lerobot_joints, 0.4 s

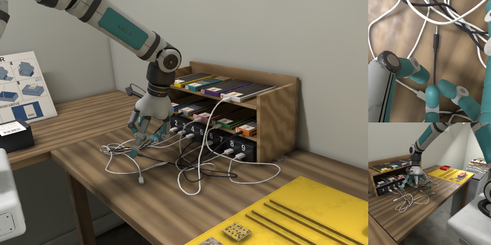R joints -6 24 104 15 64 26, 530 107 61, -20 21 -96, 85 -44 -28, 11, tips 0 -14 134, 96 -32 142, 10 14 136, -2 9 130, -99 -34 140. Torso joints 549. Base. Camera 165 -793 459, 45 83 -34, 86 -50 -7
{"j1.pos": -5.8, "j2.pos": 24.0, "j3.pos": 104.0, "j4.pos": 15.2, "j5.pos": 63.5, "j6.pos": 25.5, "grip.pos": 7, "thumb_x.pos": 0.0, "thumb_y.pos": -13.7, "thumb_z.pos": 134.2, "index_x.pos": 95.8, "index_y.pos": -31.8, "index_z.pos": 142.0, "middle_x.pos": 10.0, "middle_y.pos": 14.4, "middle_z.pos": 136.4, "ring_x.pos": -2.0, "ring_y.pos": 9.2, "ring_z.pos": 130.0, "little_x.pos": -98.5, "little_y.pos": -33.8, "little_z.pos": 140.3, "t1.pos": 548.5, "forward.pos": 0.0, "left.pos": 0.0, "turn_left.pos": 0.0}

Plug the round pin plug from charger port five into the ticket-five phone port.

{"j1.pos": -8.0, "j2.pos": 20.8, "j3.pos": 106.9, "j4.pos": 14.3, "j5.pos": 59.2, "j6.pos": 13.2, "grip.pos": 27, "thumb_x.pos": 0.0, "thumb_y.pos": -28.8, "thumb_z.pos": 133.6, "index_x.pos": 113.2, "index_y.pos": -36.6, "index_z.pos": 128.7, "middle_x.pos": 17.0, "middle_y.pos": 23.2, "middle_z.pos": 132.5, "ring_x.pos": -17.1, "ring_y.pos": 24.3, "ring_z.pos": 132.3, "little_x.pos": -113.2, "little_y.pos": -36.3, "little_z.pos": 128.7, "t1.pos": 548.5, "forward.pos": 0.0, "left.pos": 0.0, "turn_left.pos": 0.0}
